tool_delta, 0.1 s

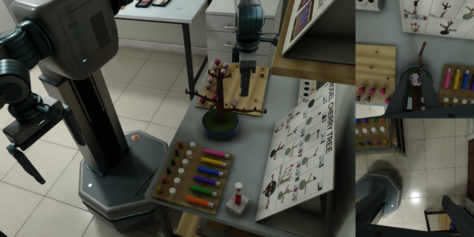R -373 581 463, 0 100 0, -56 0 -83, 128. L 155 662 774, 0 100 1, -12 1 -99, 25. Camera 868, -8 71 70, 99 11 0

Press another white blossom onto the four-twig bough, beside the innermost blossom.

R500500500500500500500 L500520503500501499475
